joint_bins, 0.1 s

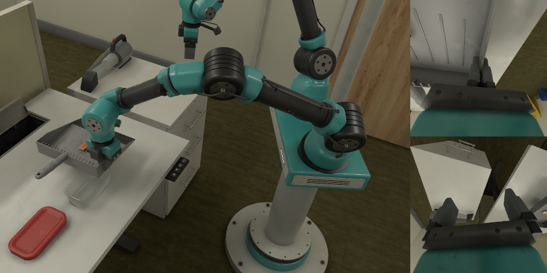R joints -15 21 118 -26 49 34, 524 -207 1022, 0 0 -100, 0 100 0, 94. L joints -1 57 70 -25 56 80, 772 279 852, -1 1 -100, -90 43 1, 3. Camera 533 1153 1752, -6 -75 -65, -100 0 9

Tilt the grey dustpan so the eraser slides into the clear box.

128 128 128 128 128 128 255 134 129 121 129 131 120 0
